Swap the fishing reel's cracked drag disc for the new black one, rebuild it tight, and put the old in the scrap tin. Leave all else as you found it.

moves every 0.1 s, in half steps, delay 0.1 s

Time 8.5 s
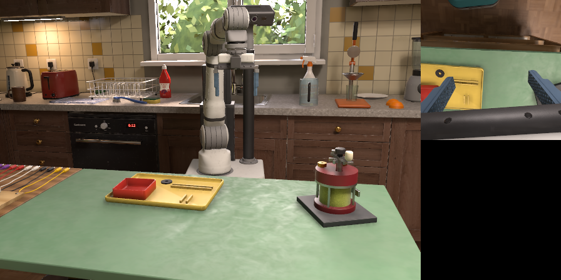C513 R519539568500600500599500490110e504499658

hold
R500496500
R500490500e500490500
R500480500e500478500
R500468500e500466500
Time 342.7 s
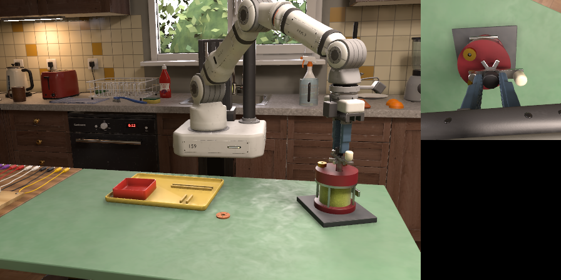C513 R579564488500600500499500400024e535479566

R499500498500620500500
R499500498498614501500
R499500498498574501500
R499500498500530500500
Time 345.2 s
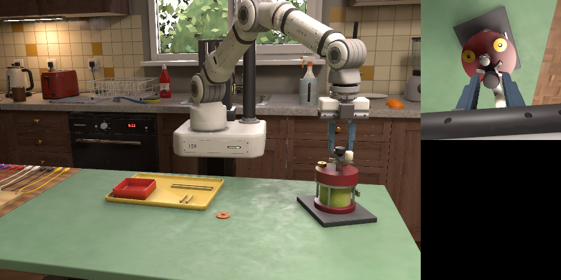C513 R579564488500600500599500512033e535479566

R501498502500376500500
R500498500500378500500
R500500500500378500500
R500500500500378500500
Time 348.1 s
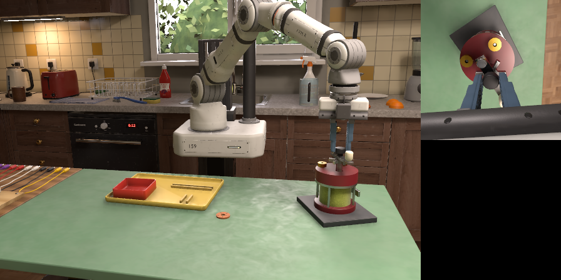C513 R579564489500600500588500452024e535479566

R499500498499622503500
R499500498499622503500
R497500499499622503500
R497500499500624500500
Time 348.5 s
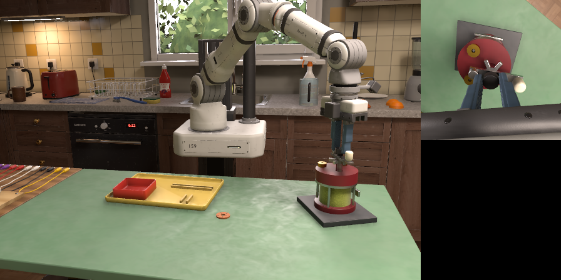C513 R579564488500600500522500402024e536479566

R497500499500624500500
R497500499500622500500
R497500499499614503500
R497498499501576502500
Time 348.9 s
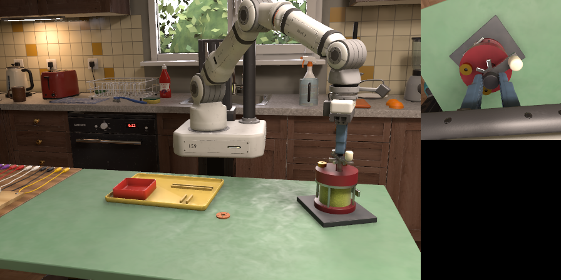C513 R579564488501600500441500419024e535479566

hold
hold
hold
R498498501500500500510
R498498501500500500509
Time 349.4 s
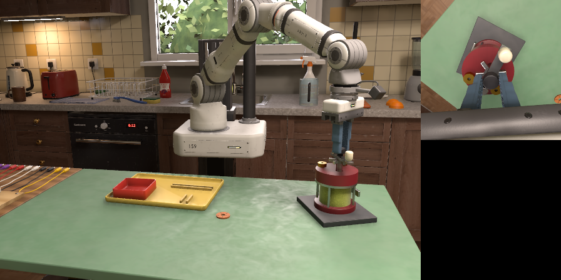C513 R579564488500600500424500435024e535479566

hold
hold
R500500500
hold
R500500500500474500500
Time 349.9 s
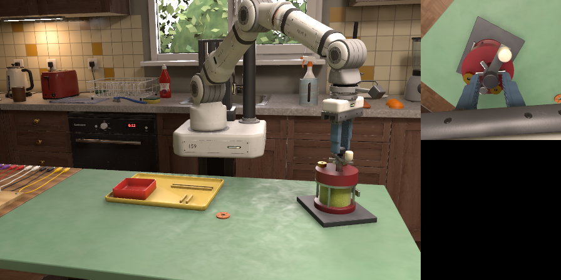C513 R579564488500600500424500435033e535479566

R500500500500428500500
R500500500500392500500
R500500500500380500500
R501500502500378500500
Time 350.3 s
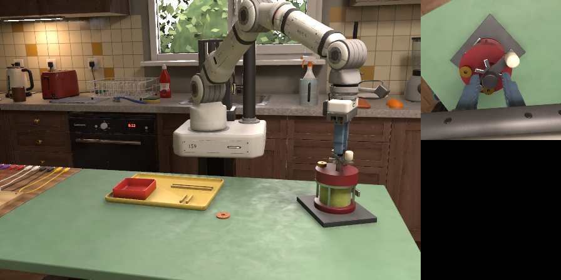C513 R579564488500600500467500406033e536479566

R501500502500378500500
R500498500502378499500
R500498500502378499500
R500500500502378499500
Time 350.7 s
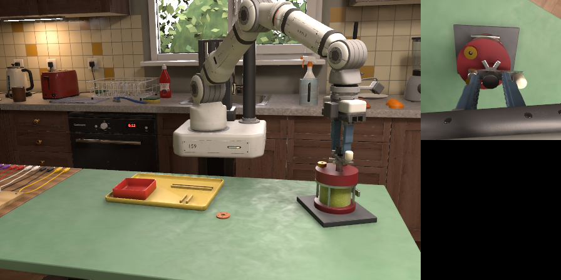C513 R579564488500600500549500413033e536479566

R500500500500376500500
R500500500500376500500
R500500500500378500500
R500500500502378499500
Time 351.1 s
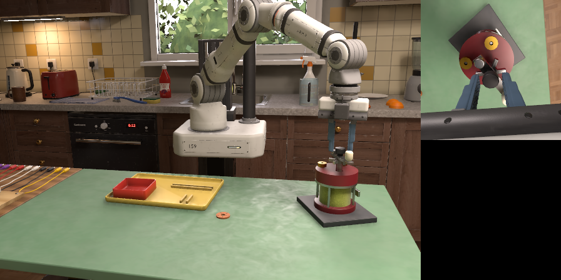C513 R579564488500600500598500481033e536479566

R500498500502378499500
R498498501500378500500
R498500501500378500500
R501500502500378500500
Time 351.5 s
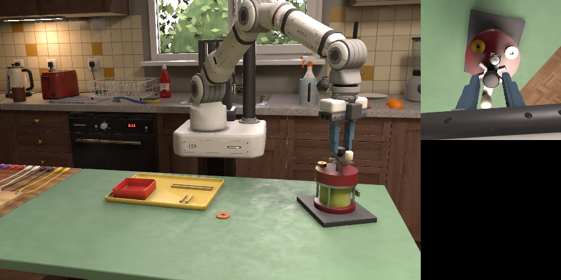C513 R579564488500600500579500561033e535479566

R500500500500378500500
R500498500500378500500
R500498500500378500500
R500500500502378499500
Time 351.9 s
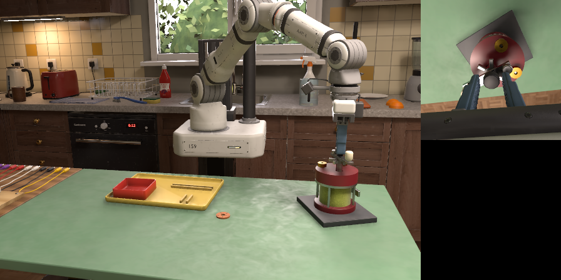C513 R579564488500600500506500600033e536479566

R500500500502376499500
R500500500500402500467
R500500500500448500500
R501500502
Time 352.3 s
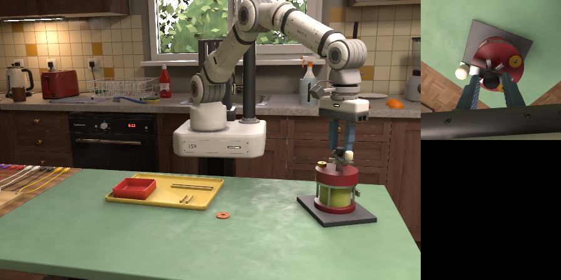C513 R579564488500600500437500577028e536479566

hold
hold
hold
R500500500500526500500
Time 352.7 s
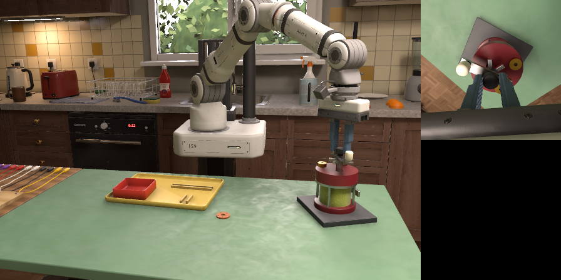C513 R579564488500600500435500576024e536479566

R500500500500572500500
R500500500498608501500
R502500499498620501500
R502500499498622501500
